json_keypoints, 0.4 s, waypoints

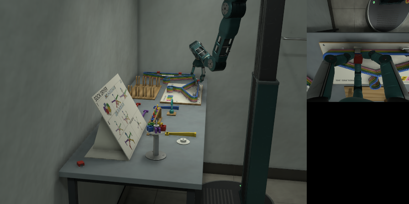R 233 -390 924, 0 0 -100, 53 85 0, 24, tips 0 -19 152, 18 11 152, -18 10 151. Base. Camera 278 2037 1528, 10 -95 -30, -99 -11 1
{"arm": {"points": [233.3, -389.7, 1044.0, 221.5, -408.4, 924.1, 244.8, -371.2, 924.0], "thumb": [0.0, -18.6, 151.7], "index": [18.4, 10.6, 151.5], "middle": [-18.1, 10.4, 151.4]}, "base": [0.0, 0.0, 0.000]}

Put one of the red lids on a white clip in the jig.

{"arm": {"points": [231.1, -391.8, 1029.4, 226.8, -404.2, 909.2, 240.7, -378.6, 909.6], "thumb": [0.0, -7.9, 146.7], "index": [2.7, 1.8, 142.8], "middle": [-3.1, 4.4, 144.7]}, "base": [0.4, 0.0, 0.000]}
